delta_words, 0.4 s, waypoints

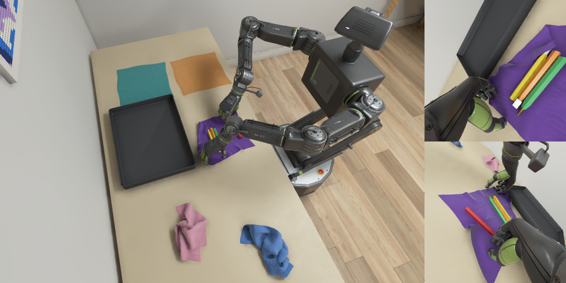R 96 1041 774, 1 100 -2, -66 -1 -75, 9, tips 15 35 124, 21 59 125, 4 59 125, -13 60 121, -27 62 109. L 18 1033 549, 17 97 -19, 98 -16 7, 57, tips 15 -11 125, 21 -83 125, 4 -82 125, -13 -83 122, -28 -85 109. Base. Camera 1835, 0 85 52, 100 0 0

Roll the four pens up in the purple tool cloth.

R down 3 tipaway 0 open 2t499498500i500500500m500500500r500501500l500500500 L right 2 down 2 near 22 tipaway 0 open 1t501501500i499499500m500500500r500500500l500500500 B500500500
